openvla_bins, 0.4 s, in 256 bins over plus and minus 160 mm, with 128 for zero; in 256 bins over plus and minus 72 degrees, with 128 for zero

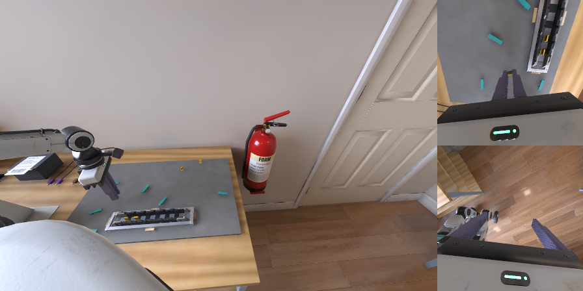R 463 244 119, 0 80 60, 85 32 -42, 128. L -395 186 588, 0 79 61, 31 58 -76, 13. Base. Head 31 37. Camera 560, 0 -80 -60

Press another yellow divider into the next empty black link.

128 128 128 128 128 128 255 159 125 106 128 98 105 0 128 128 128 128 128
